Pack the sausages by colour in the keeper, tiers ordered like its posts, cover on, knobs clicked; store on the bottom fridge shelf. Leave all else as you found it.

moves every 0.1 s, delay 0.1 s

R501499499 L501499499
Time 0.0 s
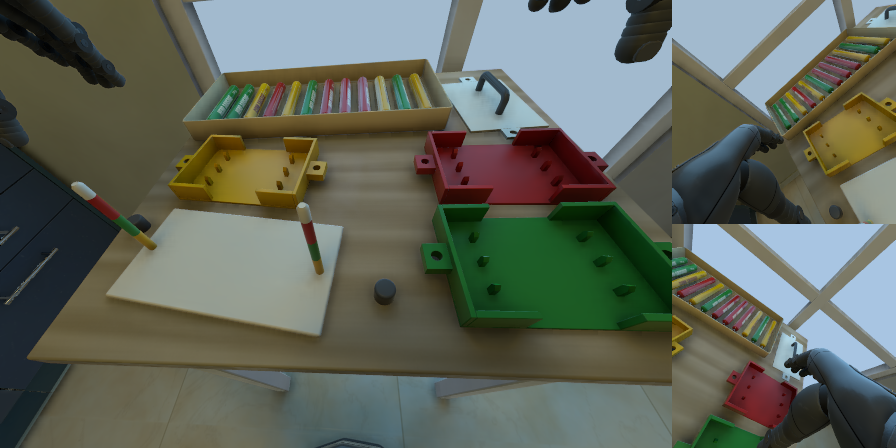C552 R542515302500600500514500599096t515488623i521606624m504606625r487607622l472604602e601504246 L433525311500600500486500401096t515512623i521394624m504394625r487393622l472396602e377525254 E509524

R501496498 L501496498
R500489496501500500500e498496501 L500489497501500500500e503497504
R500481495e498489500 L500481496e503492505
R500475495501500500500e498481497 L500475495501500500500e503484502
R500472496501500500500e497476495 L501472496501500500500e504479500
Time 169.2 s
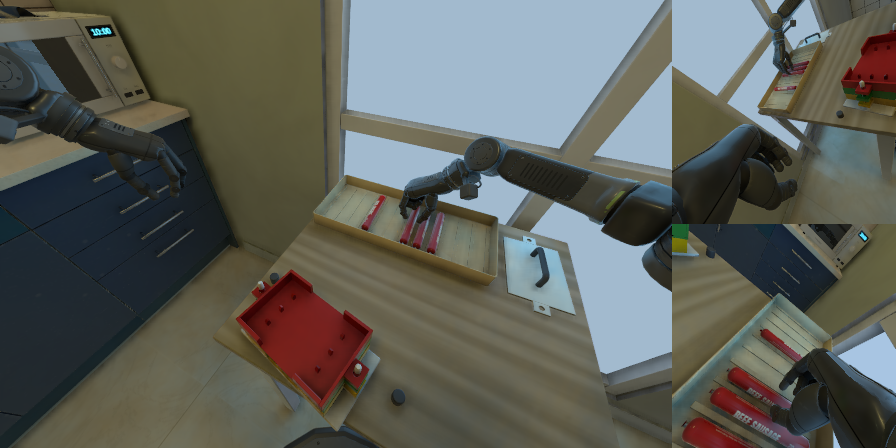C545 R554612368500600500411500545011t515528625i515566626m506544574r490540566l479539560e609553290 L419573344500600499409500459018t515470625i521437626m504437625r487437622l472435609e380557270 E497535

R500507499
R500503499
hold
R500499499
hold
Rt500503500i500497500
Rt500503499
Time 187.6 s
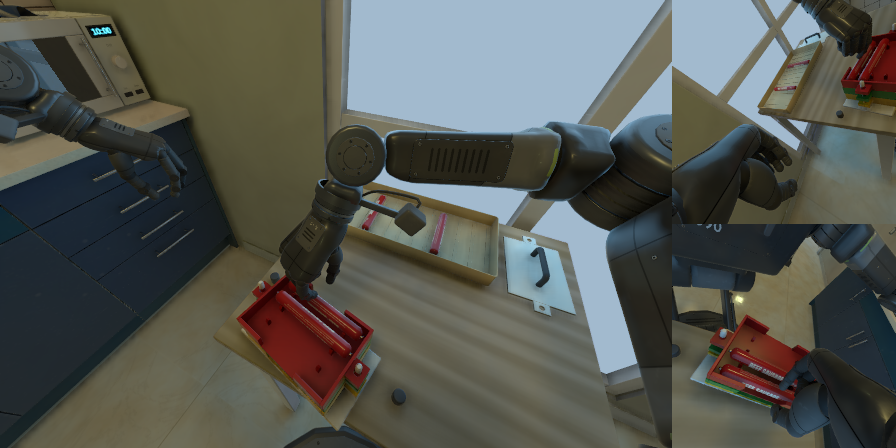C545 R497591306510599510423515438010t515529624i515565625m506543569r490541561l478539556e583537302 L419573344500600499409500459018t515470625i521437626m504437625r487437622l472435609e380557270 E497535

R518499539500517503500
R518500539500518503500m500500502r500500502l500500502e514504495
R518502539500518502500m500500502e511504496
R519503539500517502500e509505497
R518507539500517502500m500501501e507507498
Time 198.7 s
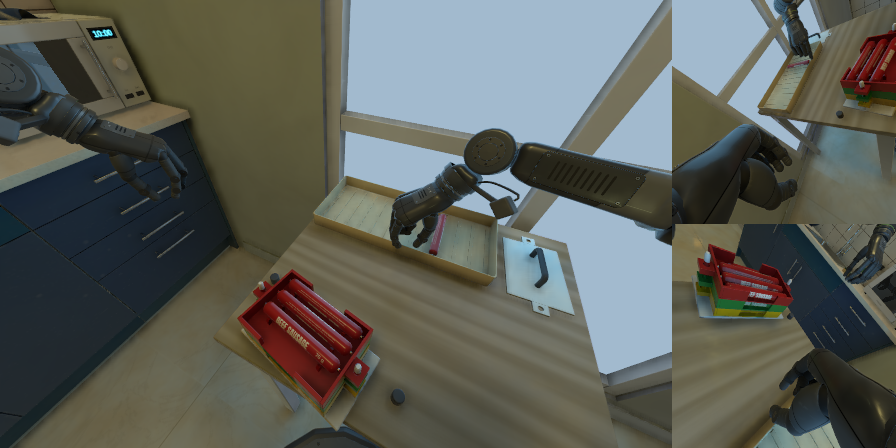C545 R541599335506600501400506499012t515528625i515566625m506543574r490541566l478540559e616547283 L419574344500600499409500459018t515470625i521437626m504437625r487437622l472435609e380558270 E497535

R537511532501517502500e507506493
R538510532500518502500e505505495
R536510530500517502500e503506497
R535510529500516502500e501506499
R528508524501514502500
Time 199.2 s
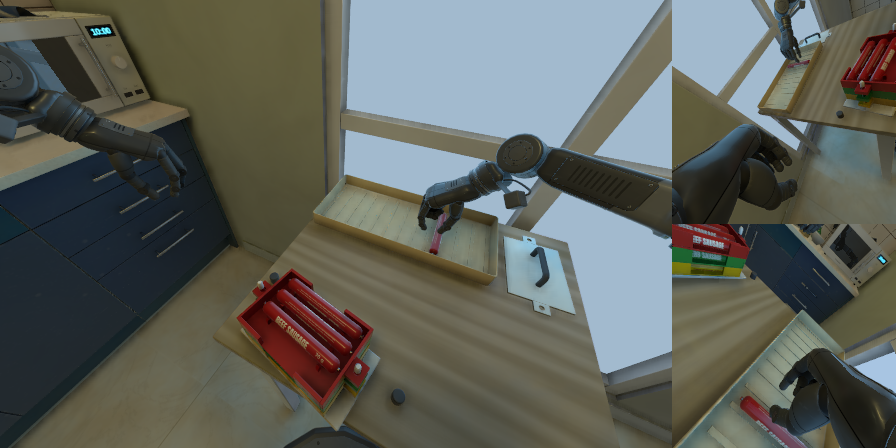C545 R563606353501600500406502534012t515528625i515566625m506543574r490541566l478540559e620550279 L419573344500600499409500459018t515470625i521437626m504437625r487437622l472435609e380557270 E497535

R520506517501510501500
R510502508500505500500
R503499502
hold
R500499499501500500500
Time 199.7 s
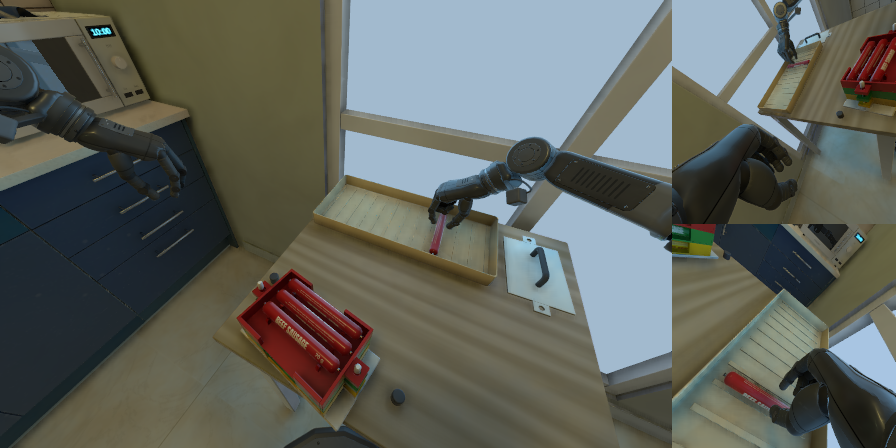C545 R570608360500600499411500546012t515528625i515566625m506543574r490541566l478540559e620552280 L419573344500600499409500459018t515470625i521437626m504437625r487437622l472435609e380557270 E497535

R500499499
hold
hold
hold
R499498499
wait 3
R500503498
R501507497500499500500
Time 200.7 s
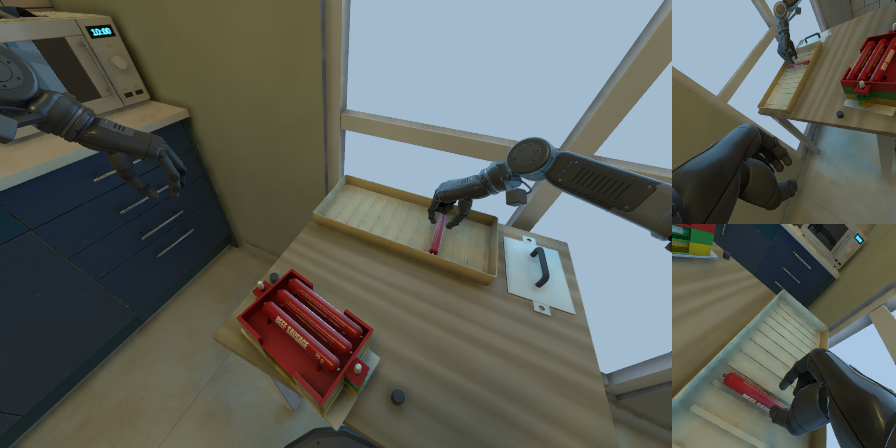C545 R570608360500600500411500546012t515528625i515566625m506543574r490541566l478540559e620552279 L419573344500600499409500459018t515470625i521437626m504437625r487437622l472435609e380557270 E497535

R501511497
R501512498
R500511499
R500507500500500500500
R500503499
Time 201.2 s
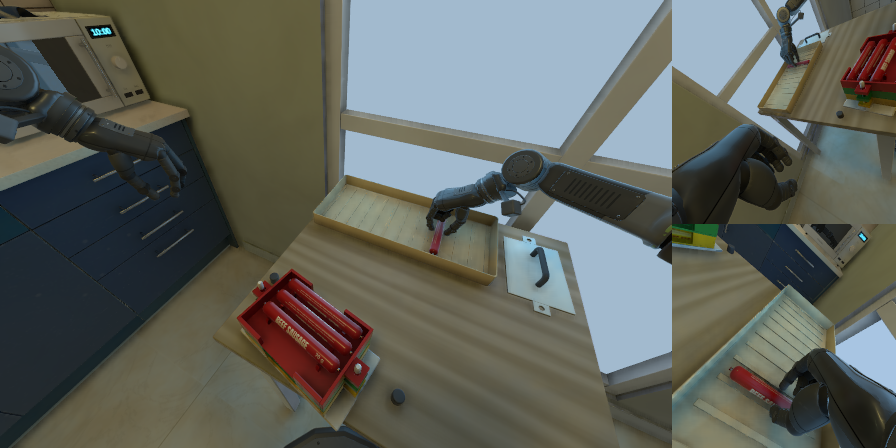C545 R570614359500600500411500545012t515528625i515566625m506543574r490541566l478540559e620555279 L419573344500600499409500459018t515470625i521437626m504437625r487437622l472435609e380557270 E497535

hold
hold
R500499499
Rt500505500i500495500
hold
Rt500503499i500498499
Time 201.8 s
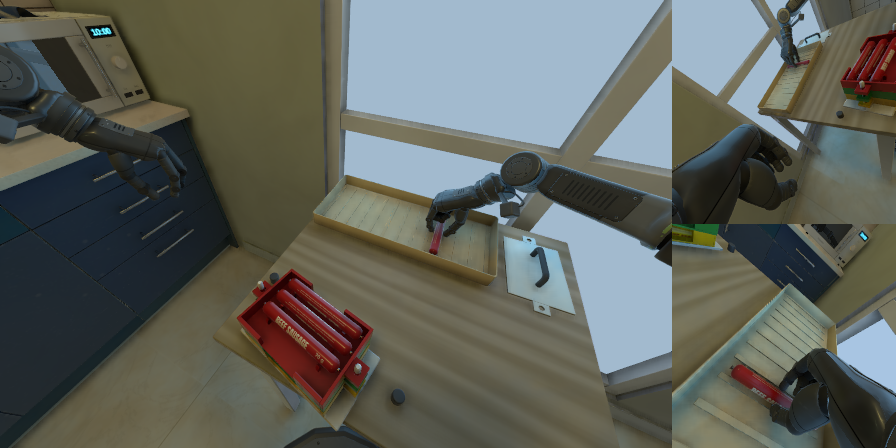C545 R570615359500600500411500545009t515530625i515564626m506543574r490541566l478540559e620555280 L419573344500600499409500459018t515470625i521437626m504437625r487437622l472435609e380557270 E497535

Rt500507498i501494498m500500499r500500499l501500499
Rt501512496i502490496m500500497r500500497l501500497
Rt501514496i502487496
Rm500500497r500500497
Rm500500497r500500497l500500498
